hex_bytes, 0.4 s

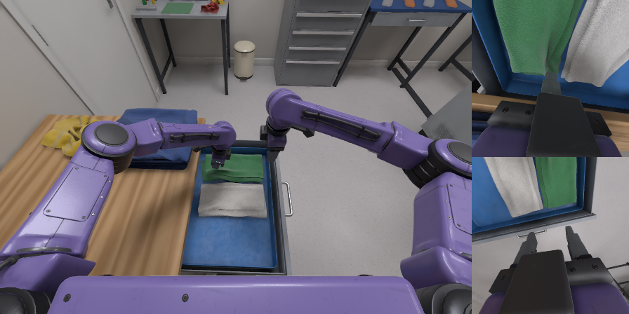R 118 527 386, 0 99 11, 3 -11 99, 60. L -86 693 424, -21 98 0, -2 0 -100, 0. Base. Head 0 56. Camera 1482, 0 83 56, 100 0 0

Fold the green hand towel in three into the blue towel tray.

8008008008008008005D385E7DE9A0800800800FEC800800800800800
